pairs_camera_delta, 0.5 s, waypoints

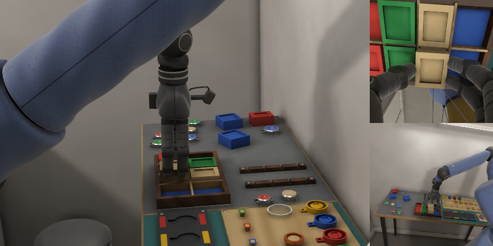R -23 82 1301, 0 93 36, 7 35 -93, 44, tips 0 -34 176, 15 33 178, -15 32 178. Base. Camera 550, -5 -95 -32

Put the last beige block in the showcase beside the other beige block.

position x=+2 y=+6 z=+0 rotation rx=-0.9 ry=+0.4 rz=-1.0 grip=-14 thumb thumb_x=+0 thumb_y=+11 thumb_z=-3 index index_x=+0 index_y=-9 index_z=-2 middle middle_x=+0 middle_y=-10 middle_z=-2 | base forward=+0 left=+0 turn_left=+0.0
